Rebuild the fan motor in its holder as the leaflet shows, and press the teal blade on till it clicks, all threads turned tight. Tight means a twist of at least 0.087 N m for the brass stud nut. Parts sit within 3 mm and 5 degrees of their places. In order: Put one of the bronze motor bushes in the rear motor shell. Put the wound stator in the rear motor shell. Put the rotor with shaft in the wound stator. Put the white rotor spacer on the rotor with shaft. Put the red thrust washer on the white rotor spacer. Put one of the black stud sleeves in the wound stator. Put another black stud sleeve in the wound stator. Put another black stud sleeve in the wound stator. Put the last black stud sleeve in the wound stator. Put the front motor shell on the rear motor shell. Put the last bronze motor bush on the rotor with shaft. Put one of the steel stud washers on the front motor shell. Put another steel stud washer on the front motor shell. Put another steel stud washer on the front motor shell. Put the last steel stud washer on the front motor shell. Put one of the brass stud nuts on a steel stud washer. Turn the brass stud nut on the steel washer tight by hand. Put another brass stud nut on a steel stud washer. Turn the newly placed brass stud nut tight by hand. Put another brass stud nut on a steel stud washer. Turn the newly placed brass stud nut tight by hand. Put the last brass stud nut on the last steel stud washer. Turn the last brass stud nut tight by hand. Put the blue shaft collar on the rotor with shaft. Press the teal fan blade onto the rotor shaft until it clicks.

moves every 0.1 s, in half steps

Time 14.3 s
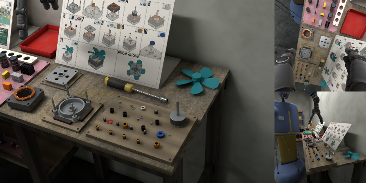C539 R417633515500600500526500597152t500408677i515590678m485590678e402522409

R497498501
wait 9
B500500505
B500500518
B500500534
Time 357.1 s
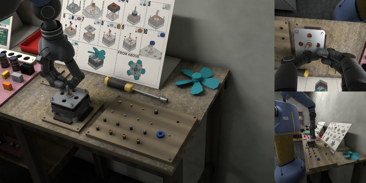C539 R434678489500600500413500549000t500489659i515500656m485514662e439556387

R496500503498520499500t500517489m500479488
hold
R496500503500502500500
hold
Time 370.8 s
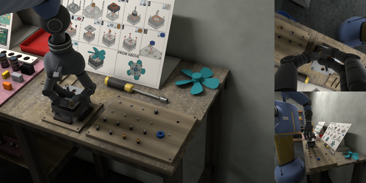C539 R443677468499600500402500520000t500488659i515513661m485504657e433550369

R502500501499550497500
R501500503501518498500
hold
hold
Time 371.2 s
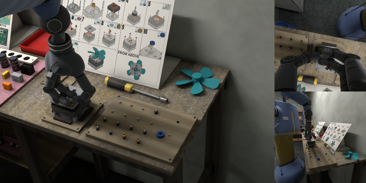C539 R443677468500600500406500535000t500488659i515513661m485504657e433551368

R499498502500500500500
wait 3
R497498501500500500500
hold
hold
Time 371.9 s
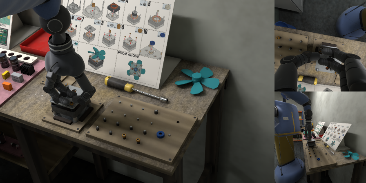C539 R443677468500600501407499536000t500488659i515513661m485504657e433551367

hold
hold
R498498504498492499500t500503498i500495497
R498498504498480499500t500499500i500500501
R496498503500448500500t500498500i500502500m500502500
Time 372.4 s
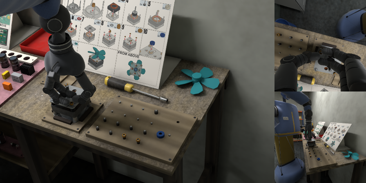C539 R443677468500600500404500529000t500488659i515513661m485504657e433550368

R494498499500418500500t500496500i500503500m500503500e494486499
R496498495500404500500t500495500i500504499m500505500
R498496492500404500500t500497500i500502499m500507501e490482497
R500498491502404501500i500500499m500507502
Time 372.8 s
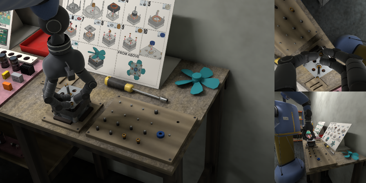C539 R443677466500600500410500456007t500483659i515516661m485510658e431547369

R504498493502406501500e492484498
R505498496500406500500m500503502e493480505
R505496503500406500500
R504498505500410500500t500506500i500494500m500501501
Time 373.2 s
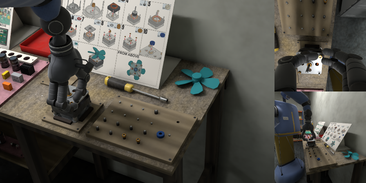C539 R444678466500600500460500408009t500483659i515516661m485514660e429542370

R503496504500422500500e495486509
R500496504500444500500i500494499
R498498504500480500500t500500499i500498499
R496498500500518500500t500501498i500499499m500498499
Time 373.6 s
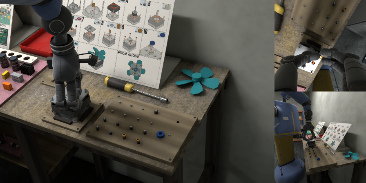C539 R444677466500600500489500401002t500488659i515510660m485514660e429540372

R496498495500558500500t500503497i500498498m500496498
R496498495500586500500t500506496i500496497m500494497e505520482
R496498495498596499500t500507496
R495498497498596499500i500497499
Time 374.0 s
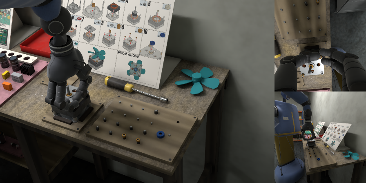C539 R444677465500600500433500426000t500488658i515506657m485513660e430543369

R493498496499596497500t500507496m500494498e505524482
R492498498499594497500e505520487
R492498498500594500500i500499500m500493497e505520487
R493498501500594500500t500507496e507522488
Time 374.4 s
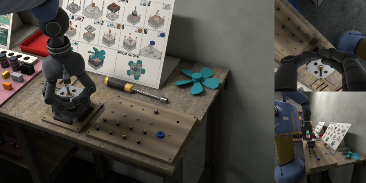C539 R443677464500600500401500488000t500489658i515505657m485514660e430547366

R492498502500596500500i500499500m500492496
R491500504498592499500e508522493
R493500505498584499500e506516497
R494498506500562500500t500504498m500495498e504512497
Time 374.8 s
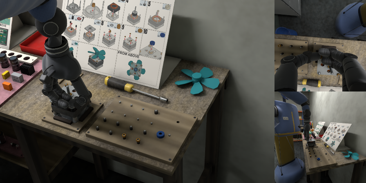C539 R441677464500600500414500550000t500489658i515505657m485514660e432551364

R498498504500524500500t500501500m500499500
R501500503500482500500t500499500i500502500m500501500
R504500502500442500500t500497500i500503500m500503500
R504498502500416500500t500495500i500505500m500504500e495488504
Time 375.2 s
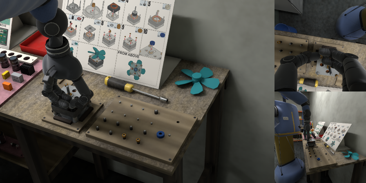C539 R442678464500600500407500538000t500488659i515506657m485515660e432551364

R504496502500406500500i500507501m500502500
R504496502500404500500t500497500i500506502m500499500
R504498502500404500500i500505502e496484507
R503498504500404500500
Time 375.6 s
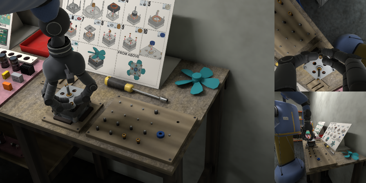C539 R443678464500600500405500468008t500484659i515513659m485516660e431547366

R503496506500404500500i500502501e494482511
R503498506500404500500
R502496505500406500500e494482511
R500498504502410501500t500505500i500496501m500495500
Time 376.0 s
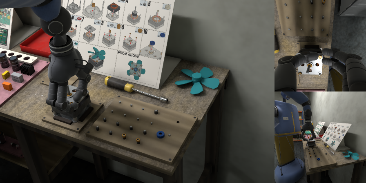C539 R444678465500600500450500414009t500484659i515514660m485516660e429543369

R501496507502416501500
R499498506500436500500t500505500i500495500m500495500e497488510
R498498504500476500500t500499500i500495500m500498500
R497498501500518500500t500502498i500499499m500497498
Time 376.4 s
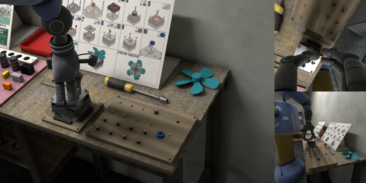C539 R444678466500600500489500401001t500487659i515509660m485512661e429540371

R497498496500558500500t500504497i500498498m500495497
R496498495498586499500t500507496i500497497m500494496e507520483
R496498495498596499500
R495498497498596499500t500508496i500497499m500493496e507522483
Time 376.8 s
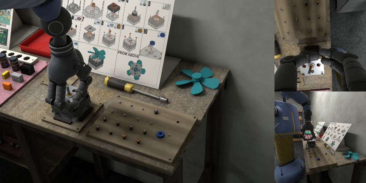C539 R444678465500600500433500426000t500488659i515506658m485513661e430544369

R492498498498594499500m500491496
R492498498498594499500i500498500e506520485
R491498500500594500500e505520487
R492498502500596500500e506520489
